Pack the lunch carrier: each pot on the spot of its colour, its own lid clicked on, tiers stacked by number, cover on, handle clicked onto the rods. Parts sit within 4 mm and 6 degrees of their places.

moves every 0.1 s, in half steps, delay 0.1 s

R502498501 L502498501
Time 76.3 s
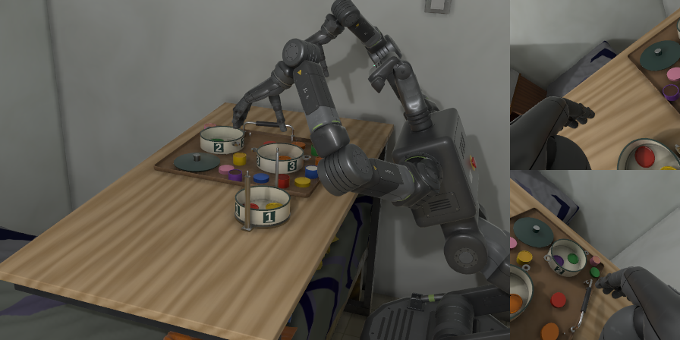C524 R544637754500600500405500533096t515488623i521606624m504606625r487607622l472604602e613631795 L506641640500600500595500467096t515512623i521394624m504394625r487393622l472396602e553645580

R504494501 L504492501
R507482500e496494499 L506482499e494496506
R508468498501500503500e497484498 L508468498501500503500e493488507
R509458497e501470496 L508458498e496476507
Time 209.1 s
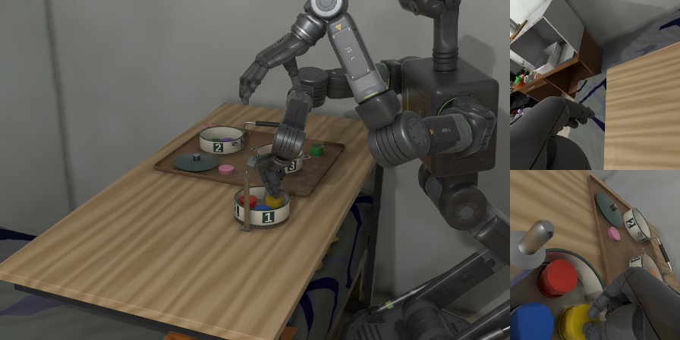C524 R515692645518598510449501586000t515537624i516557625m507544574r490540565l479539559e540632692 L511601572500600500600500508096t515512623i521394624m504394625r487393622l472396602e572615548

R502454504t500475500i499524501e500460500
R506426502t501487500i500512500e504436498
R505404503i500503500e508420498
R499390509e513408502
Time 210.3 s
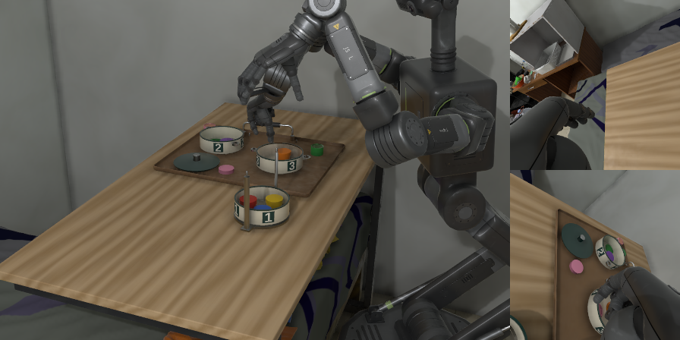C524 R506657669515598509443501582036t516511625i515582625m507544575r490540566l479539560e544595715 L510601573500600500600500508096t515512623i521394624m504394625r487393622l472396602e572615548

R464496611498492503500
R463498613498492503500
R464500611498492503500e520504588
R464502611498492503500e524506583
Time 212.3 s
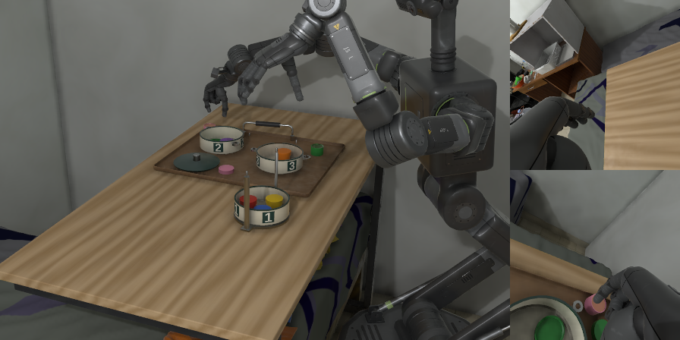C524 R468678776503600501423501564036t516511625i515582625m507544575r490540566l479539560e562616777 L510601573500600500600500508096t515512623i521394624m504394625r487393622l472396602e572615548

R470538588498494506500
R478534565499496504500e476530482
R485526540
R493512517
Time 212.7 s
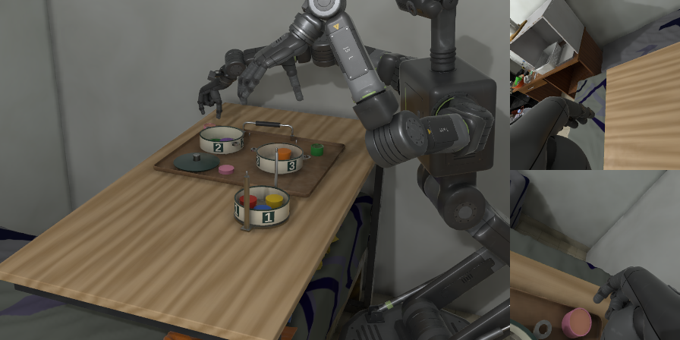C524 R462687794501600500420501560036t516511625i515582625m507544575r490540566l479539560e559624775 L510601573500600500600500508096t515512623i521394624m504394625r487393622l472396602e572615548

hold
R501496498
hold
hold
R501508496
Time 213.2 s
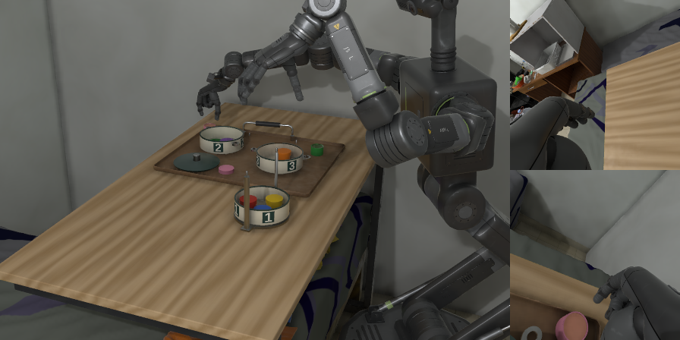C524 R461689796500600500420500560036t516511625i515582625m507544575r490540566l479539560e558625773 L510601573500600500600500508096t515512623i521394624m504394625r487393622l472396602e572615548

R501522496
R502536497
R504542498
R501538498
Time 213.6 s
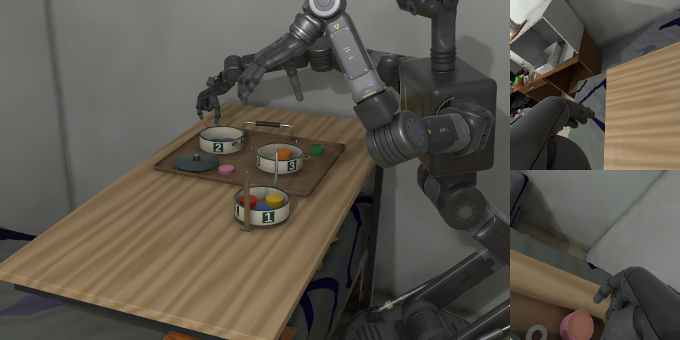C524 R460693796500600500420500560036t516511625i515582625m507544575r490540566l479539560e557627773 L510601573500600500600500508096t515512623i521394624m504394625r487393622l472396602e572615548

R501530498
R501514498
hold
hold
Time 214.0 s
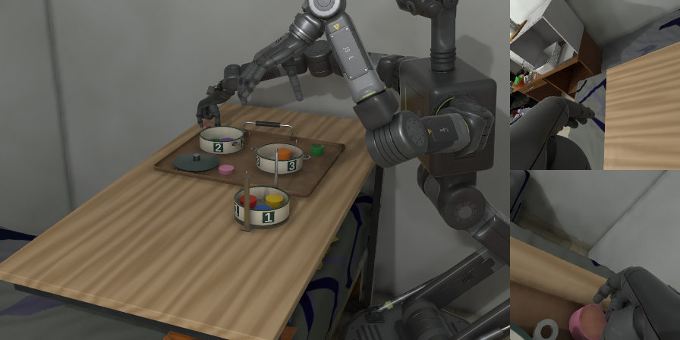C524 R460700796500600500420500560036t516511625i515582625m507544575r490540566l479539560e556631772 L510601573500600500600500508096t515512623i521394624m504394625r487393622l472396602e572615548

hold
hold
R504498498
R505496496
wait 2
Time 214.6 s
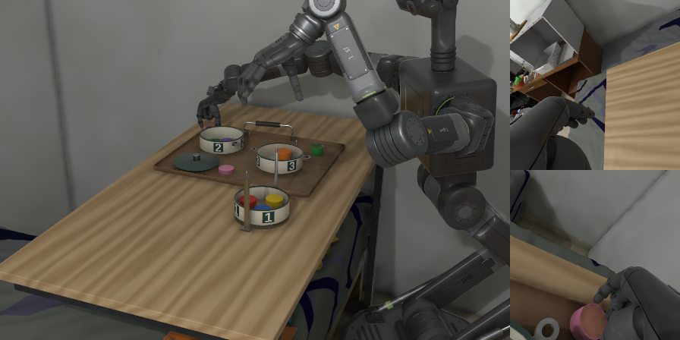C524 R460700795500600500420500560036t516511625i515582625m507544575r490540566l479539560e557631772 L510601573500600500600500508096t515512623i521394624m504394625r487393622l472396602e572615548

R501498498
hold
Rt500504499i500497500
Rt500509499i500492500
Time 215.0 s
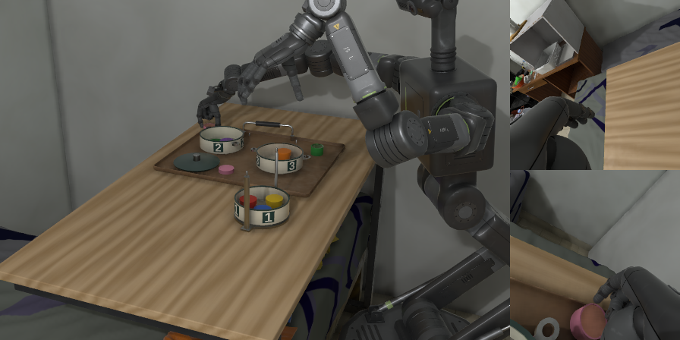C524 R460700795500600500420500560036t516511625i515582625m507544575r490540566l479539560e556631772 L510601573500600500600500508096t515512623i521394624m504394625r487393622l472396602e572615548

Rt499512500i500488500
Rt499511500i500488500
R503496499t500506500i500497500
Rt501503499i501494499m500500499r500500499l500500499
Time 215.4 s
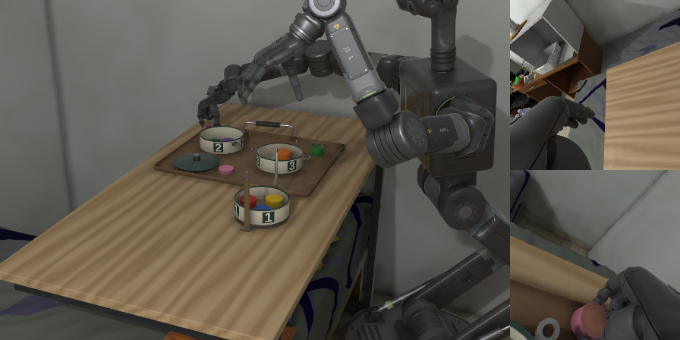C524 R460700795500600500420500560023t515520625i515574626m507544575r490540566l479539560e556631772 L510601573500600500600500508096t515512623i521394624m504394625r487393622l472396602e572615548

Rt501508498i501489497m500500497r500500497l501500497
Rt501512497i502484496
R504494498t501513497i502486497m500500497r500500497l501501497
R504480498t501515497i502484497m500500497r500500497l501500497
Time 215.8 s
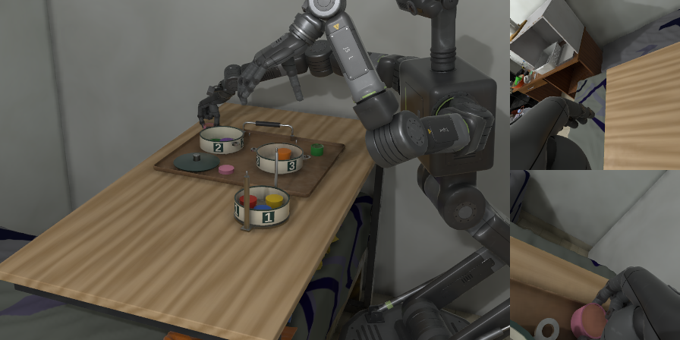C524 R460700795500600500420500560023t515520624i515572625m507544572r490540564l479539557e557631772 L510601573500600500600500508096t515512623i521394624m504394625r487393622l472396602e572615548

R507460493m500500497r500500497l500500498
R514438478m500500497r500500497l500500498
R529426460e530450530
R545434436500496500500m500500497r500501497l500501498e543446536
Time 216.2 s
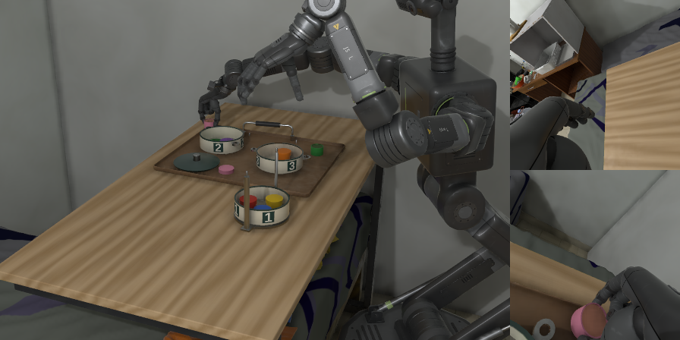C524 R462693794500600500420500560022t515521624i515572626m507544568r490540560l479539554e559627775 L510601573500600500600500508096t515512623i521394624m504394625r487393622l472396602e572615548

R559452419500494500500
R566474409500494500500m500500497r500501498l500501498
R567486407498494499500
R566492405499494497500m500501498r500501499l500501499
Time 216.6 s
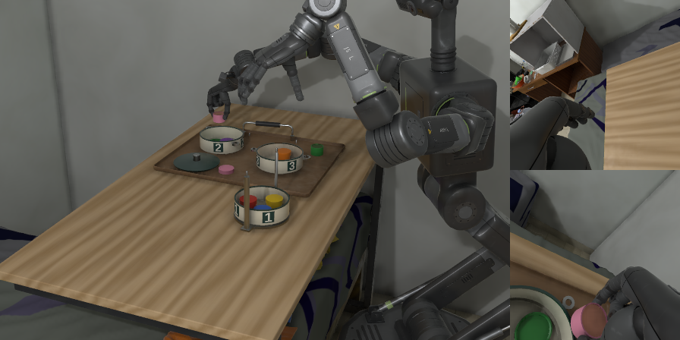C524 R472683779499600500418499558022t515521624i515572626m507544565r490541557l478540552e569618782 L510601573500600500600500508096t515512623i521394624m504394625r487393622l472396602e572615548

R567494403499494497500e522492514
R566496405498494499500e515492510
R566498405498494499500m500500499r499501499e511492502
R569498404498494499500e503494499
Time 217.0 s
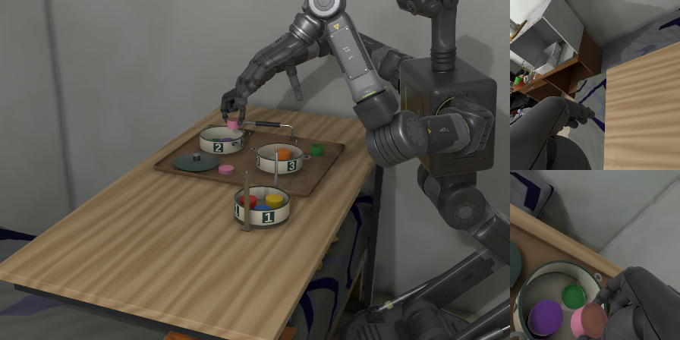C524 R485682761500600500416500554023t515521624i515572626m507545563r490542557l478541551e574617786 L510601573500600500600500508096t515512623i521394624m504394625r487393622l472396602e572615548

R568500406501494498500e493492493
R566500405501494498500e488490492
R566502405498494499500e479492484
R566502405498494499500e475488481
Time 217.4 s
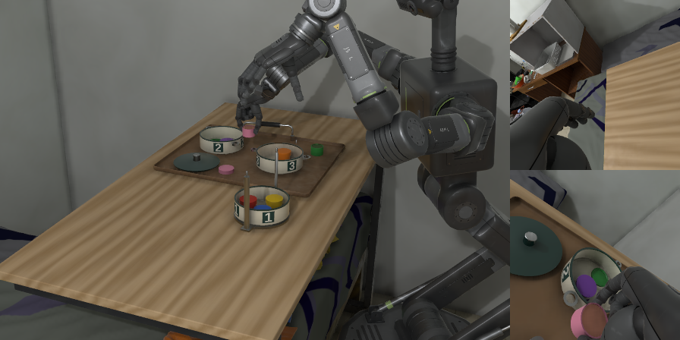C524 R497683744500600500414499552023t515521624i515572626m507545563r490543556l478541551e573616785 L510601573500600500600500508096t515512623i521394624m504394625r487393622l472396602e572615548

R567506407500492500500e467486473
R564506411500492500500
R560508417499494497500
R545510436
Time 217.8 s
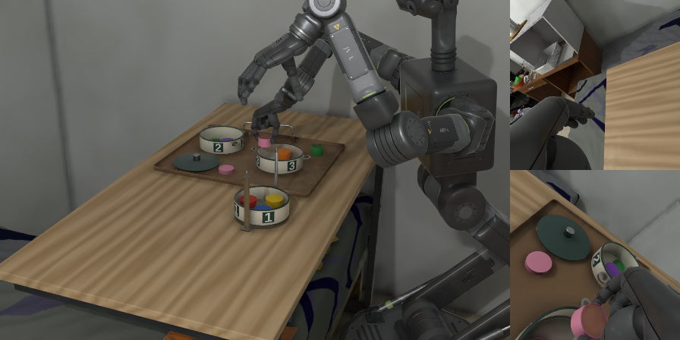C524 R511684723499600500412499547023t515521624i515572626m507545563r490543556l478541551e567613780 L510601573500600500600500508096t515512623i521394624m504394625r487393622l472396602e572615548

R532510456
R516508479
hold
hold
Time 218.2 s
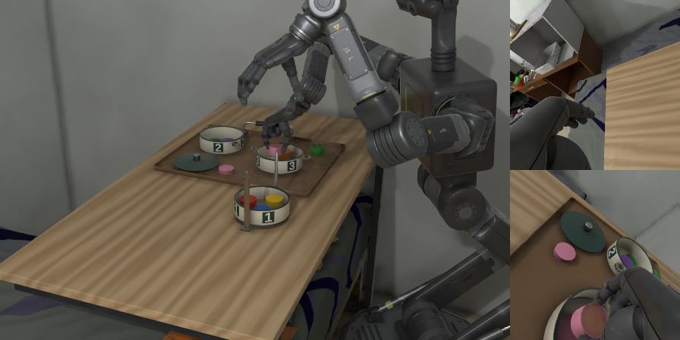C524 R518686713500600500411500546023t515521624i515572626m507545563r490543556l478541551e561613774 L510601573500600500600500508096t515512623i521394624m504394625r487393622l472396602e572615548

hold
hold
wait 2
R502500501
hold
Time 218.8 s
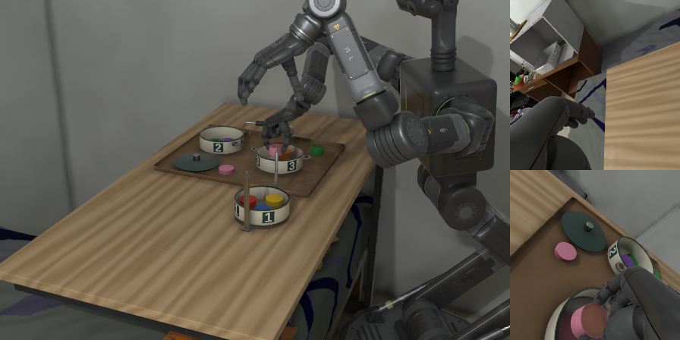C524 R518686713501600500411501546023t515521624i515572626m507545563r490543556l478541551e561613774 L510601573500600500600500508096t515512623i521394624m504394625r487393622l472396602e572615548

hold
hold
R502508501499500502500
R502518501
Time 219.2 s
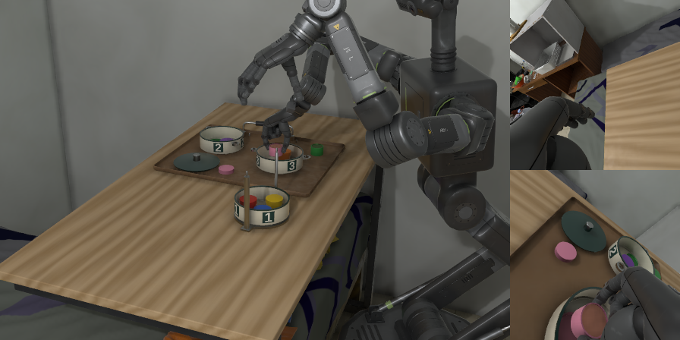C524 R518687713501600500411501546023t515521624i515572626m507545563r490543556l478541551e561613774 L510601573500600500600500508096t515512623i521394624m504394625r487393622l472396602e572615548

R504532501e492510494
R503540499
R502540501
R502534501498500499500
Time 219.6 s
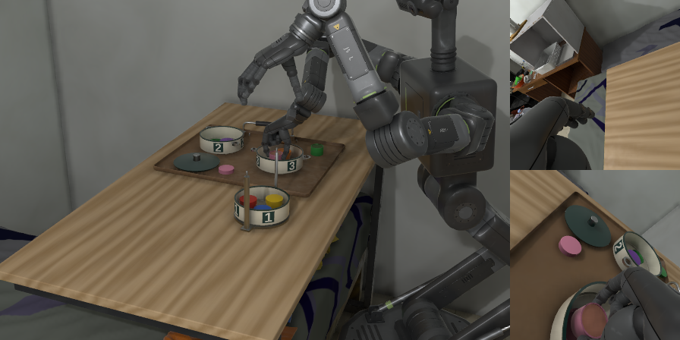C524 R518694713500600499411500546023t515521624i515572626m507545563r490543556l478541551e560616774 L510601573500600500600500508096t515512623i521394624m504394625r487393622l472396602e572615548

R502522501
R502516501
R503508499
hold
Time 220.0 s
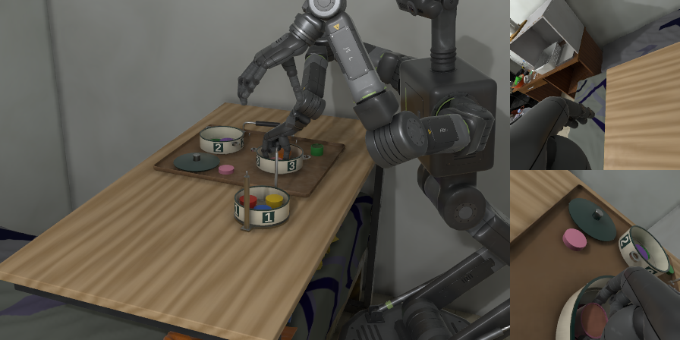C524 R518699714501600499411501546023t515521624i515572626m507545563r490543556l478541551e559619773 L510601573500600500600500508096t515512623i521394624m504394625r487393622l472396602e572615548

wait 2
R500498500t500507499i501492499
R500496500t500501500i500500501
Rt500499500i500501500
Rt500499500i500501500
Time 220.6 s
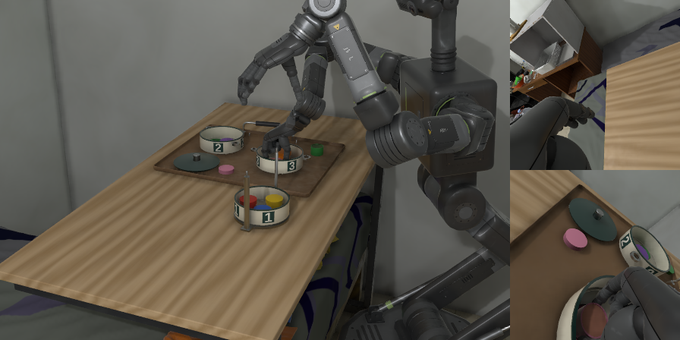C524 R518698713500600499411501546024t515520624i515574626m507545563r490543556l478541551e558619773 L510601573500600500600500508096t515512623i521394624m504394625r487393622l472396602e572615548

Rt500498500i500502499
R502496501t500497500i500502500
R502480501t500492500i500508500m500499504r500500503l500499501
R498460499t500492500i500509500m500499506r500499504l501498505
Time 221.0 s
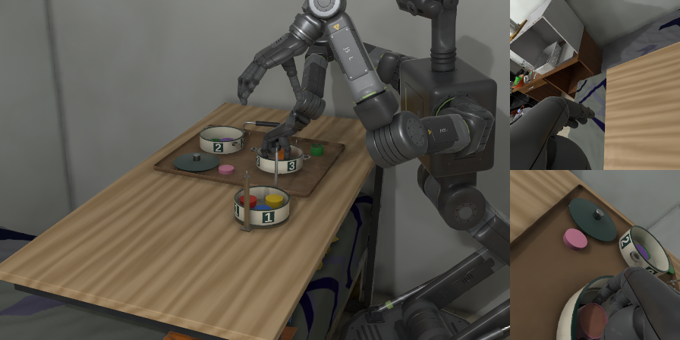C524 R518698713501600499411501546029t515517624i515576626m507545563r490543556l478541551e558619773 L510601573500600500600500508096t515512623i521394624m504394625r487393622l472396602e572615548

R484438499500494500500m499500507r500498507l500499504e512468503
R465430498502486501500m499500506l500499503e514462507
R433448496502468501500m500500505r500501503l500500502e512474508
R411480493500452500500r500500502e504494505
